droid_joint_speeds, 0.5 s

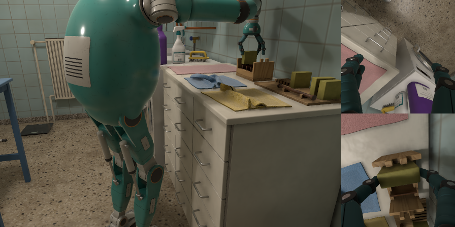R joints 81 48 -50 51 75 -99 61, 603 -330 989, 1 -1 -100, 71 -70 1, 81, tips 0 -41 145, 12 44 147, -12 69 147. L joints 72 80 -50 122 92 -93 -31, 400 272 1030, 14 0 -99, 0 100 0, 126, tips 0 75 145, 12 -74 147, -12 -74 147. Torso joints 487. Base. Camera -716 -889 1133, 72 61 -34, 64 -77 -1

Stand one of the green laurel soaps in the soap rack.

[-0.09, -0.03, 0.00, 0.00, -0.03, 0.09, 0.00, 0.48, 0.000, 0.000, 0.000, 0.000, 0.000, 0.000, 0.000, 0.000, 0.000, 0.00, 0.00, 0.00, 0.00, 0.00, 0.00, 0.00, 0.00, 0.000, 0.000, 0.000, 0.000, 0.000, 0.000, 0.000, 0.000, 0.000, 0.000, 0.000, 0.000, 0.000]
